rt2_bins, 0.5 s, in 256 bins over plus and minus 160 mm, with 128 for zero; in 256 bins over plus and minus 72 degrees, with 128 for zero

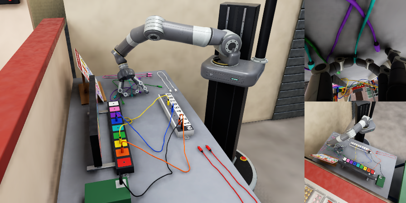R 252 -495 811, 23 48 -84, -67 71 23, 4, tips 0 -16 158, 30 94 176, 0 11 161, -30 94 177. Base. Camera 1370 367 1535, -74 -47 -48, -53 85 -1

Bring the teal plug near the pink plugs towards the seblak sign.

0 128 128 128 128 128 128 217 128 119 129 128 141 122 128 139 130 128 143 120 128 128 128
